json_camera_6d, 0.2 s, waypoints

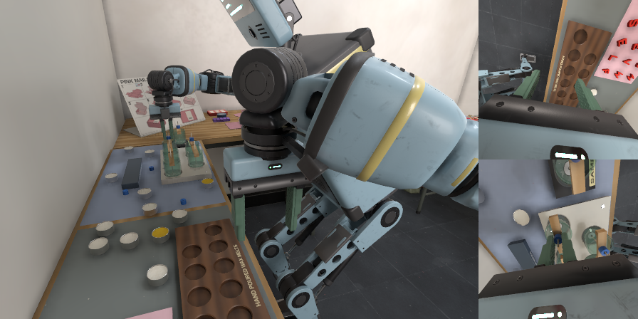R -277 -93 1030, 2 92 40, 96 -13 25, 15. L 40 97 391, 2 92 40, -96 12 -24, 70. Base. Camera 408, -2 -92 -40
{"right": {"position": [-0.277, -0.093, 1.030], "rotation": [-0.276, -0.376, 0.885, 0.961, -0.125, 0.246], "gripper": 0.015}, "left": {"position": [0.040, 0.097, 0.391], "rotation": [0.272, 0.377, -0.885, -0.962, 0.122, -0.243], "gripper": 0.070}, "base": [0.000, 0.000, 0.000]}

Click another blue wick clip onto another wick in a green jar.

{"right": {"position": [-0.277, -0.093, 1.030], "rotation": [-0.276, -0.375, 0.885, 0.961, -0.124, 0.247], "gripper": 0.007}, "left": {"position": [0.039, 0.097, 0.391], "rotation": [0.272, 0.377, -0.885, -0.962, 0.122, -0.243], "gripper": 0.070}, "base": [0.000, 0.000, 0.000]}
